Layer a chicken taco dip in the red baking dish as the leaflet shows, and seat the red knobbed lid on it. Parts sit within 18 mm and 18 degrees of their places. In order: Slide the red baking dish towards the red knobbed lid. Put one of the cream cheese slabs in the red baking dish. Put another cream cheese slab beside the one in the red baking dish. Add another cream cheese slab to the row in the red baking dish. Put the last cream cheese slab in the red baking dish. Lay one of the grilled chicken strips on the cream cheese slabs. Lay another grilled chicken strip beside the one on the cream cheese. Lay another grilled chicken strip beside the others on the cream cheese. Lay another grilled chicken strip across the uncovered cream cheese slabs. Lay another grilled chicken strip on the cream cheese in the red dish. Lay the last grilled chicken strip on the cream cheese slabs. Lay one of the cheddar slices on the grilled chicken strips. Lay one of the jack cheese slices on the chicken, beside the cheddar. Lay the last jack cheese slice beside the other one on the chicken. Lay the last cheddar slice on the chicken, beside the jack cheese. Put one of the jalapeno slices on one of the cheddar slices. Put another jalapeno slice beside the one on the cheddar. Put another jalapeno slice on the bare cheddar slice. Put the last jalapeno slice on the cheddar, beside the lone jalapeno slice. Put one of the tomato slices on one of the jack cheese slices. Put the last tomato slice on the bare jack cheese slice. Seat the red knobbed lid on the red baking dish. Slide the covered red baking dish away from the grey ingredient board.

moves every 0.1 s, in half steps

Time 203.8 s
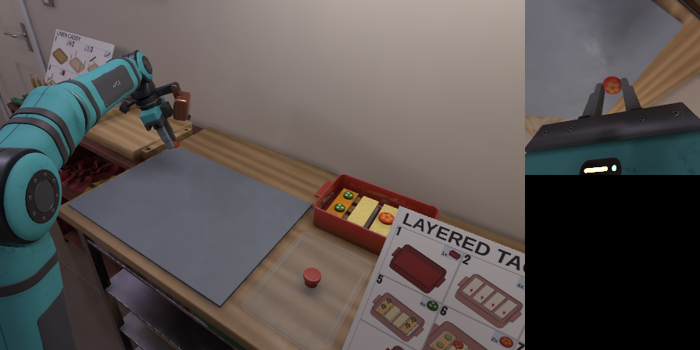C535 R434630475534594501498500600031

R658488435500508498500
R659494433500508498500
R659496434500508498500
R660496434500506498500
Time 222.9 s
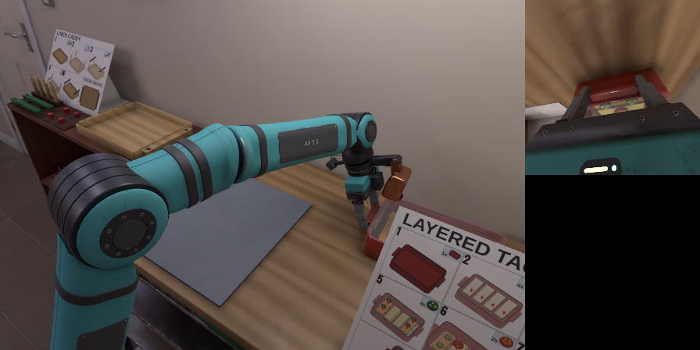C535 R568645415531593480555500584080

R576496426
R576496426
R576496426
R574496427
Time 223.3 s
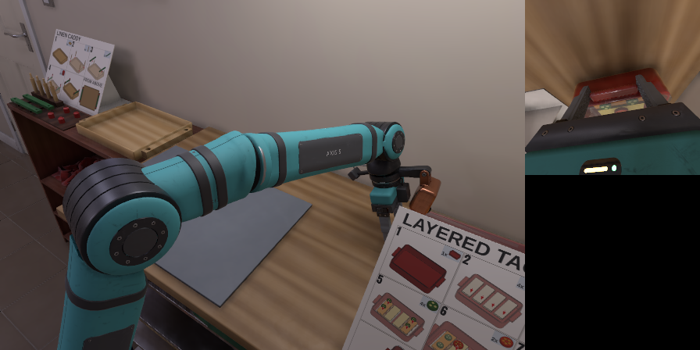C535 R580645404530593480555500584080

R570496432
R560496442
R547496452
R533496464
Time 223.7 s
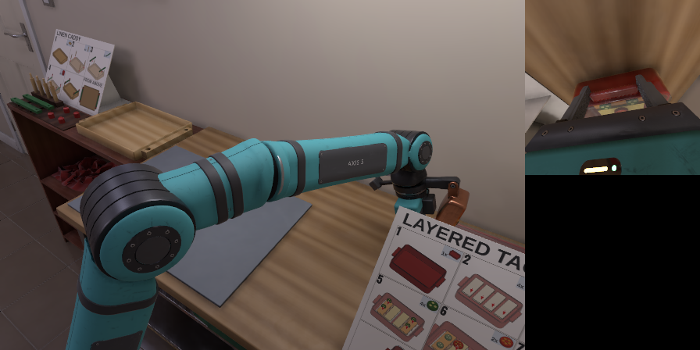C535 R590645395530593479555500583080

R523496473
R517496482
R512496485
hold
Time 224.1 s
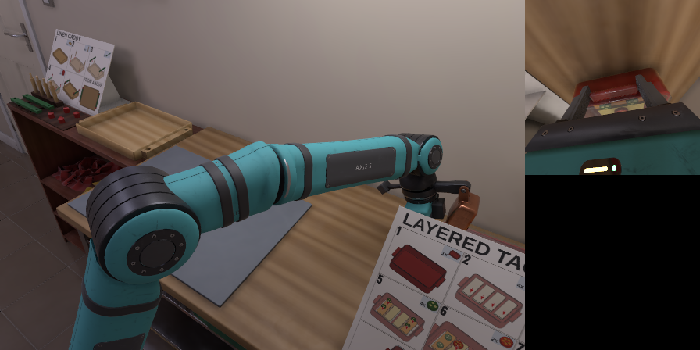C535 R593645392530593479555500583080

hold
hold
R499496496499502498520
R498494497
R489476502
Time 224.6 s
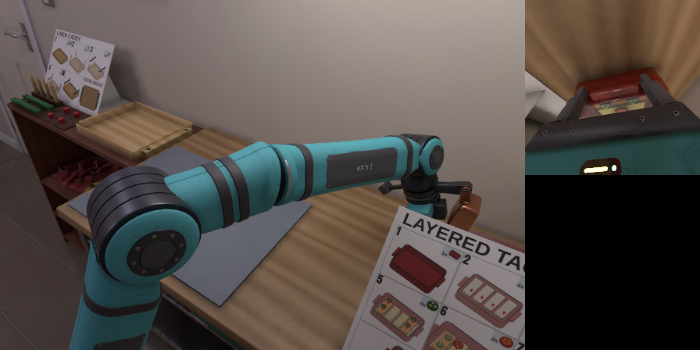C535 R593645391531593479556500583100

R481448511
R469404521
R461366524
R457338526
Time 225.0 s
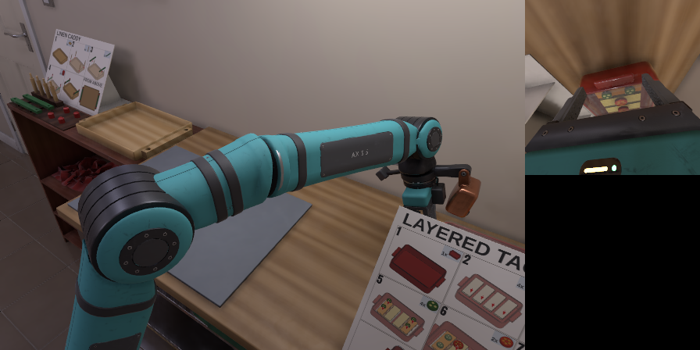C535 R589633394531593479556500583100

R461328524
R466334521
R472352516500500500510
R481390511
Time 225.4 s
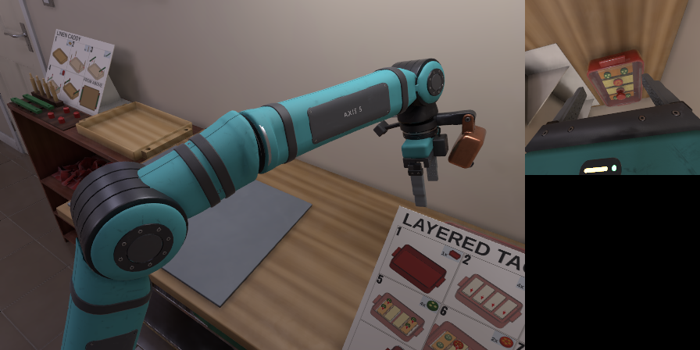C535 R584607397531593479556500583103

R486426507
R492462503
R496482501
hold
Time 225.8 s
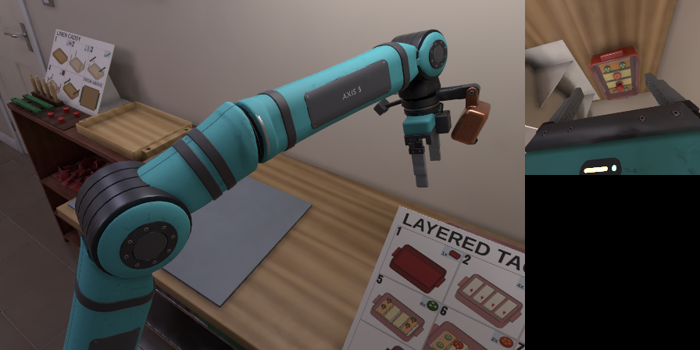C535 R582598398531593479556500583110

hold
hold
hold
hold
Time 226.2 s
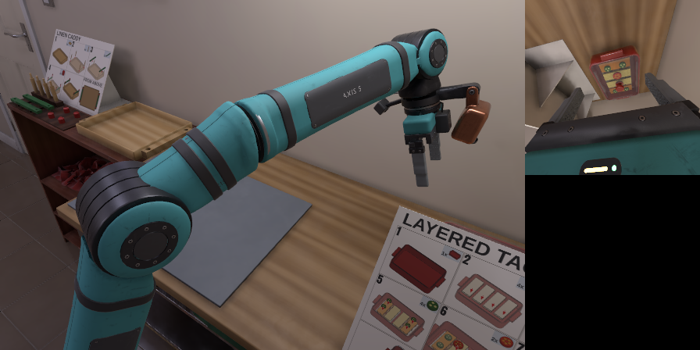C535 R582598398531593479556500583110

hold
hold
R497498499
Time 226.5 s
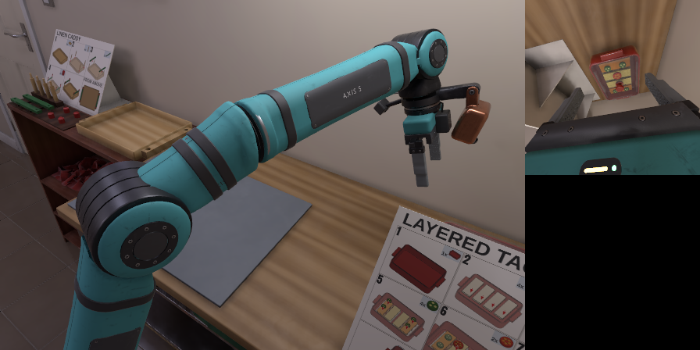C535 R582598398531593479556500583110

hold
hold
hold
hold
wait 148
done
